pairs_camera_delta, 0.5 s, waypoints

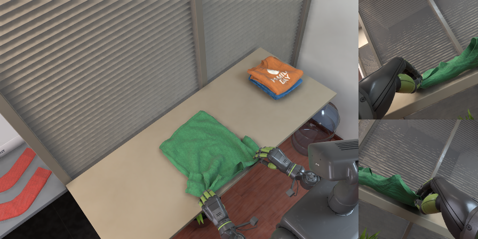R 335 167 1411, -62 3 78, -46 -82 -34, 0, tips 16 47 121, 22 57 126, 3 55 124, -13 51 121, -27 52 109. L 122 304 1336, -25 -26 93, 45 82 35, 0, tips 18 -51 121, 19 -59 126, 4 -52 124, -13 -50 122, -28 -52 109. Base. Camera 1290, -12 -60 -79

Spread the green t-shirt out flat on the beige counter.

R: position x=+1 y=+23 z=-2 rotation rx=+1.6 ry=+0.7 rz=+1.0 thumb thumb_x=+3 thumb_y=+18 thumb_z=-9 index index_x=-2 index_y=-17 index_z=-7 middle middle_x=+1 middle_y=-5 middle_z=-2 ring ring_x=+0 ring_y=+1 ring_z=+0 little little_x=+0 little_y=+0 little_z=+0 | L: position x=-7 y=+12 z=-1 rotation rx=-0.1 ry=-2.1 rz=-0.1 thumb thumb_x=+0 thumb_y=-17 thumb_z=-10 index index_x=+1 index_y=+18 index_z=-7 middle middle_x=+1 middle_y=+4 middle_z=-2 ring ring_x=+0 ring_y=-1 ring_z=+0 little little_x=+0 little_y=+0 little_z=+0 | base forward=+0 left=+0 turn_left=+0.0
